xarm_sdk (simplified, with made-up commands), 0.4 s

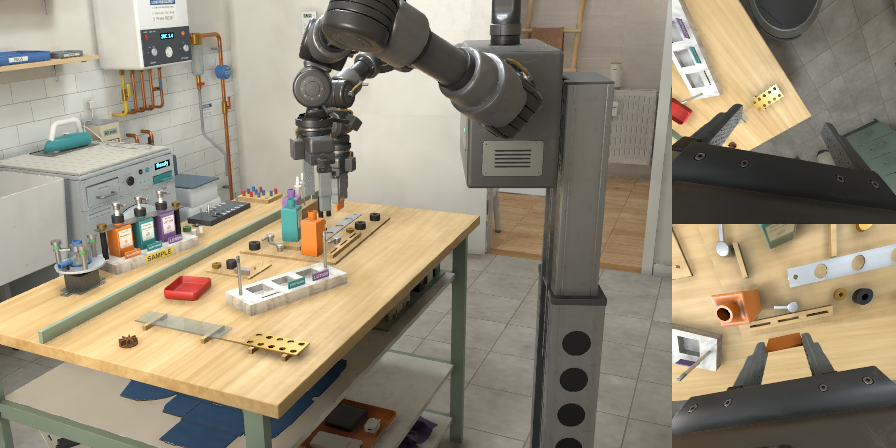R 455 -343 158, 1 0 -100, -27 -96 0, 49. L 420 289 336, 0 0 -100, -39 92 0, 110. Base. Camera 210 1627 709, 12 -95 -30, -99 -12 -3
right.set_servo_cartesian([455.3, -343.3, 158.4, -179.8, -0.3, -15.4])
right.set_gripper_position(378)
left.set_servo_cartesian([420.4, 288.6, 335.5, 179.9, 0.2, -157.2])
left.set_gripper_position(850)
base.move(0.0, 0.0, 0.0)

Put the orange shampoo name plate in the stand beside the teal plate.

right.set_servo_cartesian([455.9, -340.4, 158.7, -179.9, -0.3, -15.3])
right.set_gripper_position(335)
left.set_servo_cartesian([419.5, 291.4, 335.3, 180.0, 0.1, -157.1])
base.move(0.0, 0.0, 7.5)
